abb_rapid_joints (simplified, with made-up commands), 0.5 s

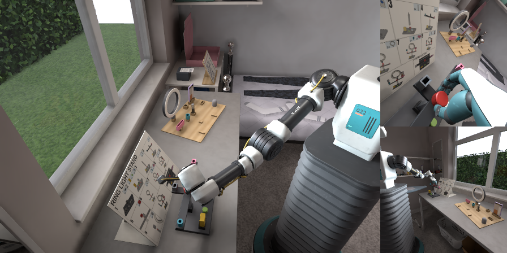R joints 60 4 28 -30 -107 118, 564 -376 182, 0 0 -100, -59 -81 0, 26, tips 16 27 124, 24 67 125, 6 68 125, -10 43 56, -22 42 51. Torso joints 451. Base. Camera 926 125 1002, -48 -61 -63, -76 64 -4
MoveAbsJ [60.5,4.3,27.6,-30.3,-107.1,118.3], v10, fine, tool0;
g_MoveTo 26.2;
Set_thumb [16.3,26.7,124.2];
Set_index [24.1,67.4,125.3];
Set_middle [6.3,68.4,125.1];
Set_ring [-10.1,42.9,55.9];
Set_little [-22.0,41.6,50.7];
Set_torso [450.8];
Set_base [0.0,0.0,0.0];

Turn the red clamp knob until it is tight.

MoveAbsJ [48.9,4.0,49.3,-34.5,-104.4,95.7], v200, fine, tool0;
g_MoveTo 32.7;
Set_thumb [16.7,23.1,124.4];
Set_index [24.1,70.9,125.5];
Set_middle [6.3,71.8,125.1];
Set_ring [-10.3,43.3,56.2];
Set_little [-21.7,41.6,50.7];
Set_base [0.1,0.1,0.0];
